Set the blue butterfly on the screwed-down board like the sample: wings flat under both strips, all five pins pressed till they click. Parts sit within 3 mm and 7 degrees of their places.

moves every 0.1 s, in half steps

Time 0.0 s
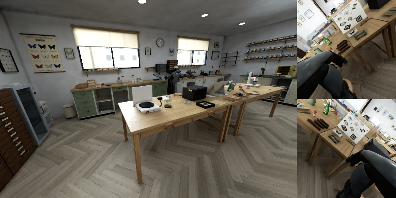C518 R703576902500600501546501411096t517487622i529606624m506607625r482607621e614574940 L788585943499600500454499589096t517513622i529394623m506393625r482393621e822575999

hold
E504509
E512530
E521551
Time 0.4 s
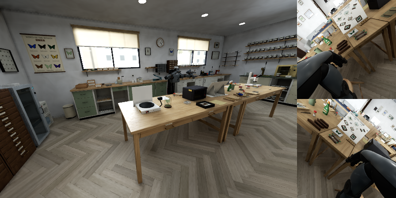C518 R703576902500600501546501411096t517487622i529606624m506607625r482607621e614574940 L788585943499600500454499589096t517513622i529394623m506393625r482393621e822575999

E524556
E518542
hold
hold
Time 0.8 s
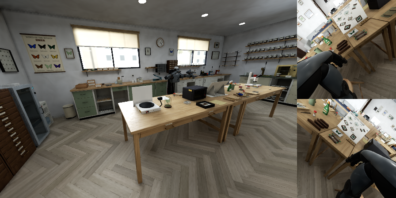C518 R703576902500600501546501411096t517487622i529606624m506607625r482607621e614574940 L788585943499600500454499589096t517513622i529394623m506393625r482393621e822575999

hold
hold
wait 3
R500494500 L500494500
R500484500e500484500 L500484500e500484500
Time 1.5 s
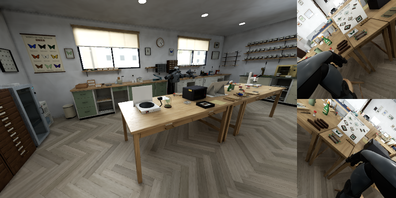C518 R703575901500600501546501411096t517487622i529606624m506607625r482607621e615574939 L788584943499600500454499589096t517513622i529394623m506393625r482393621e822575999

R500474500e499472502 L500472500e502470501
R499462502e500462500 L499462502e500462500
R499454502e501458498 L499456502e500458500
R500446500e503452499 L500448500e501452498
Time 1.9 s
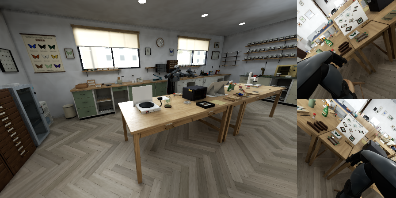C518 R703566902500600501546501411096t517487622i529606624m506607625r482607621e615566939 L788576943499600500454499589096t517513622i529394623m506393625r482393621e822567999

R500450500e503452499 L500448500e499454497
R500456500e503458499 L500454500e499458497
R500462500e501464498 L500462500e500464500
R500460500e500460500 L500462500e500460500
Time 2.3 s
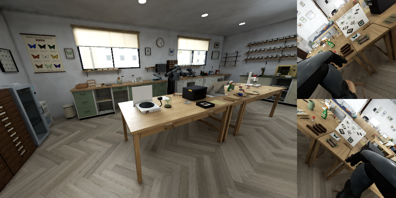C518 R703557901500600501546501411096t517487622i529606624m506607625r482607621e615557939 L788566943499600500454499589096t517513622i529394623m506393625r482393621e822558999

R500458500e499456502 L500460500e502458501
R499460502e499458502 L499460502e500458500
R499462502e500464500 L499462502e500462500
R500464500e500464500 L500462500e500462500
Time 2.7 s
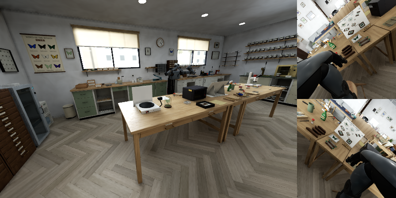C518 R703548902500600501546501411096t517487622i529606624m506607625r482607621e615548939 L788557943499600500454499589096t517513622i529394623m506393625r482393621e822549999

R500462500e500460500 L500460500e500460500
R500458500e500458500 L500458500e500458500
R500456500e500456500 L500458500e500458500
R500456500e500456500 L500456500e500458500
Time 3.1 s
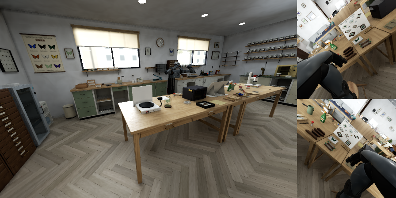C518 R703539901500600501546501411096t517487622i529606624m506607625r482607621e615540939 L788548943499600500454499589096t517513622i529394623m506393625r482393621e822541999

R500458500e500458500 L500458500e500458500
R500460500e500460500 L500460500e500460500
R500462500e500462500 L500462500e500462500
R499464502e500462500 L500464500e500462500
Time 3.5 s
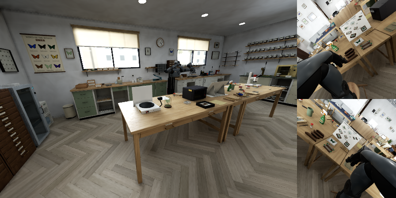C518 R703531901500600501546501411096t517487622i529606624m506607625r482607621e615531939 L788540943499600500454499589096t517513622i529394623m506393625r482393621e822532999

R499464502e497460501 L499464502e501460503
R500468500e494458504 L499468502e500460504
R500476500e496470503 L500476500e501470503
R500486500e500486500 L500486500e500486500
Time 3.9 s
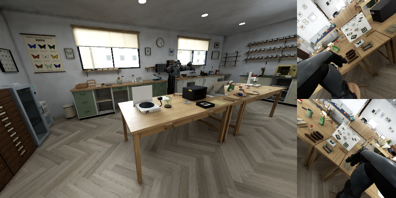C518 R703525902500600501546501411096t517487622i529606624m506607625r482607621e614523940 L788534943499600500454499589096t517513622i529394623m506393625r482393621e822524999

hold
hold
hold
hold
hold
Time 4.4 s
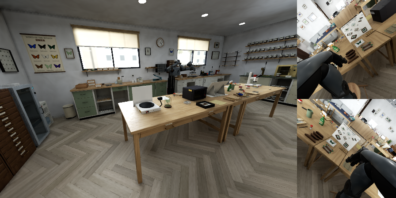C518 R703525901500600501546501411096t517487622i529606624m506607625r482607621e614523940 L788534943499600500454499589096t517513622i529394623m506393625r482393621e822524999

B502500500
B509500499
B518500498
B527500497
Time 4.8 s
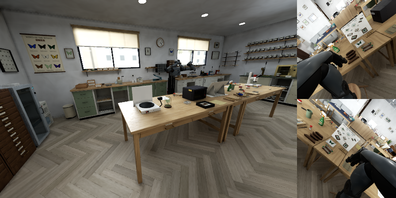C518 R704524899500600500545500411096t517487622i529606624m506607625r482607621e616523936 L789533941499600500454500589096t517513622i529394623m506393625r482393621e824524999

B536500496
B543500495
R502502496 B550500494
B556500494
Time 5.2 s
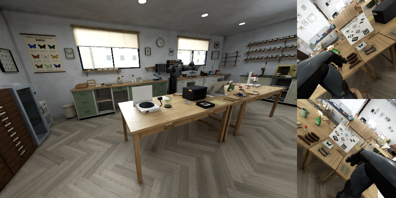C518 R711524883500600501544501410096t517487622i529606623m506607625r482607621e623523922 L796534923499600500455499590096t517513622i529394623m506393625r482393621e832524999

B561499493
B564499493
B567499493
B568500495
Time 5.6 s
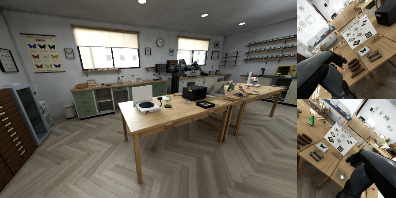C518 R719525858500600501542501409096t517487622i529606624m506607625r482607621e632523899 L806534896499600500457499591096t517513622i529394623m506393625r482393621e843524987

B568500494
B567500494
B565499492
B561499493
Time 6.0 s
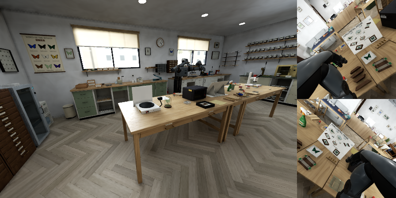C518 R729525831500600501541501409096t517487622i529606623m506607625r482607621e642523874 L816534868499600500459499591096t517513622i529394623m506393625r482393621e855524958

B556500494
B551500497
L500498504 B544500496
B536500496
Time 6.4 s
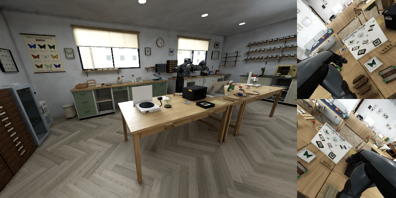C518 R736525811500600501539501408096t517487622i529606623m506607625r482607621e650523855 L823534846499600501461499592096t517513622i529394623m506393625r482393621e864524936

B528500497
B520500498
B511500498
hold
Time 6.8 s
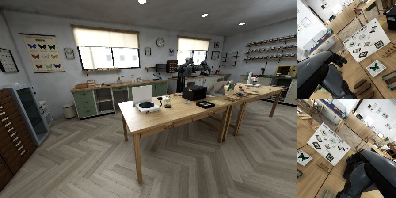C518 R738525802500600501539501408096t517487622i529606623m506607625r482607621e653523847 L826534837499600501461499592096t517513622i529394623m506393625r482393621e867524927

hold
hold
hold
hold
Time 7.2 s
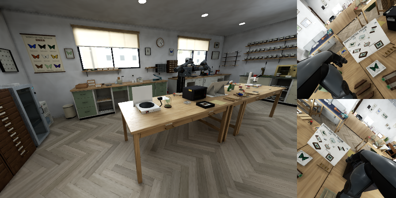C518 R738524803500600501539501408096t517487622i529606623m506607625r482607621e652523847 L826533838499600500461499592096t517513622i529394623m506393625r482393621e867524926

hold
Lm500507500r500502500
Lm500533495r502520501
Li500501500m500555474r504551488
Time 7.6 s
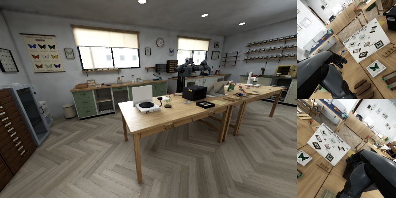C518 R738525803500600501539501408096t517487622i529606623m506607625r482607621e652523847 L826534837499600500461499592096t517513622i529394623m506406624r483400622e867524926

Lm500550458r505561459
Lm500527462r503541450
hold
Lm500502493
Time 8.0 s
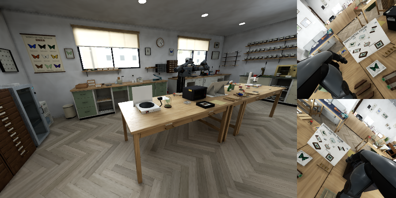C518 R738525803500600501539501408096t517487622i529606623m506607625r482607621e652523847 L826534837499600500461499592071t517513622i529395624m506456580r487460574e867524927

Lm500500495r500500494
Lm500500496r500500495
Rm500493500r500499500
Rm500467495r502480501 Lr500500499
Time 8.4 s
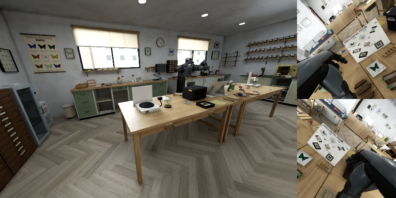C518 R738525803500600501539501408096t517487622i529606623m506605625r482607621e652523847 L826534837499600500461499592071t517513622i529395624m506456575r487460567e867524927

Rm500445474r504449488
Ri500499500m500450458r505439458
Rm500473462r503460449
Rr500486462
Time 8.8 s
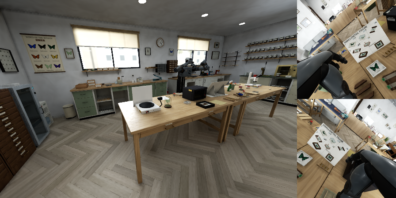C518 R738525803500600501539501408071t517487622i529605624m506545585r487542583e652523847 L826534837499600500461499592071t517513622i529395624m506456575r487460567e867524927

Rm500497492
Rm500500495r500500495
R500502500t500503501i499492502m500500496r500500498 Lt500497501i499508502
R497514501500502500500t500508502i499487502 Lt500492502i499513502
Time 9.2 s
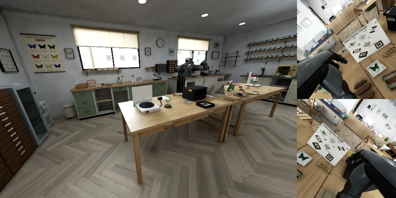C518 R738525803500600501539501408069t517488622i529603624m506544576r487540567e652523847 L826534837499600500461499592069t517512622i529397624m506456575r487460567e867524927

R491530501500504500500t500512501i499485498 Lt500488501i499515498
R485556500500506500500t500511501i499489495 Lt500489501i499511495
R479580498500510500500t500510497i499490489 L498502499t500490497i500510489
R475594498500512500500t500511491i499489487 L493514497t500489491i499511487
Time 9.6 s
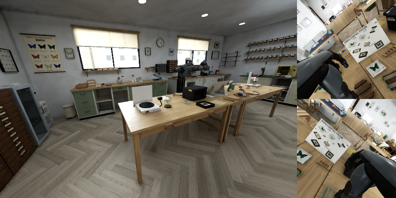C518 R735536803500600501534501406046t517502623i527584619m506544575r487540567e647526852 L826534837499600500461499592046t517498623i527416619m506456575r487460567e867524926

R475598498499512502500t500513485i499490490 L485530494t500487485i499511490
R477600499499512502500t500511487i499490495 L473556487t500489487i499510495
R477602499500512500500t500510492i500498498 L463580480500498500500t500490492i500502498
R475600498498512499500t500508497i500496499 L458592476t500494498i500501499
